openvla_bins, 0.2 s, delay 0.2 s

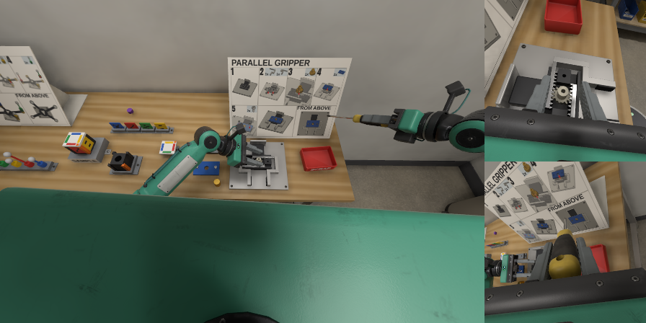R 375 -120 550, -47 -28 84, 85 12 51, 33. L 61 -14 697, 82 27 51, -1 89 -45, 42. Base. Head 4 63. Camera 677, 0 -45 -89

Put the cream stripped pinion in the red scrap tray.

128 128 128 128 128 128 1 128 129 129 128 128 128 98 128 128 128 128 128
